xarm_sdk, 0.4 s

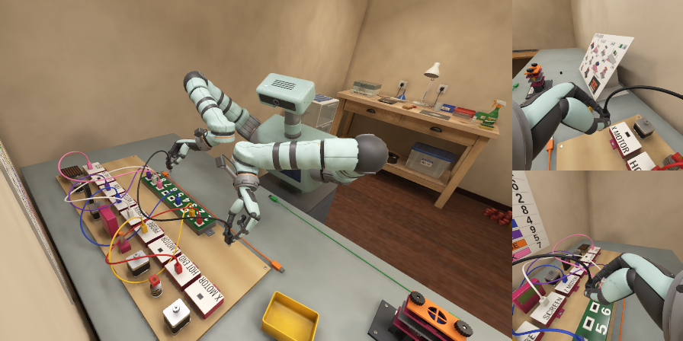R 576 -164 165, 71 0 -70, 0 -100 0, 4, tips 15 27 104, 14 50 105, 6 38 52. L 635 197 165, 71 0 -71, 0 -100 0, 5, tips 14 -27 104, 13 -50 105, 6 -38 53. Base. Camera 904 458 565, -67 -54 -51, -67 73 12
right.set_servo_cartesian([575.5, -164.0, 165.5, -180.0, -45.3, 0.1])
right.set_gripper_position(47)
right.move_thumb(14.6, 26.6, 104.4)
right.move_index(14.4, 49.6, 105.3)
right.move_middle(5.7, 37.6, 52.5)
left.set_servo_cartesian([634.7, 196.9, 164.8, -179.9, -45.1, 0.1])
left.set_gripper_position(48)
left.move_thumb(13.6, -26.8, 104.4)
left.move_index(13.1, -49.9, 105.4)
left.move_middle(5.8, -38.1, 52.6)
base.move(0.0, 0.0, 0.0)

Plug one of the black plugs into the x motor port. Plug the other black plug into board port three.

right.set_servo_cartesian([575.2, -164.0, 165.8, -180.0, -45.3, 0.2])
right.set_gripper_position(0)
right.move_thumb(15.8, 41.6, 99.3)
right.move_index(16.1, 34.6, 99.4)
right.move_middle(5.7, 37.6, 52.4)
left.set_servo_cartesian([655.6, 198.7, 148.3, -178.9, -45.7, -0.1])
left.set_gripper_position(0)
left.move_thumb(15.6, -41.8, 99.4)
left.move_index(15.3, -35.0, 99.7)
left.move_middle(5.8, -37.6, 53.2)
base.move(-0.1, 0.0, 0.0)
